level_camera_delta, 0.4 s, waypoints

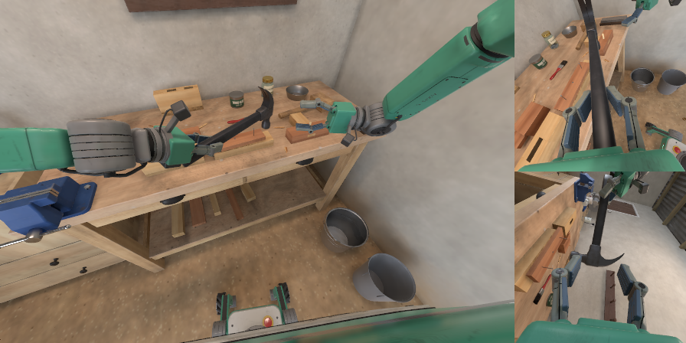R 128 272 442, -100 -1 7, 1 -100 0, 59. L -111 288 340, 57 52 64, 73 4 -68, 22. Base. Camera 987, 0 76 65, 100 0 0

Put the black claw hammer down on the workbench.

R415504511500501500500 L501494498502503499478 B500500500
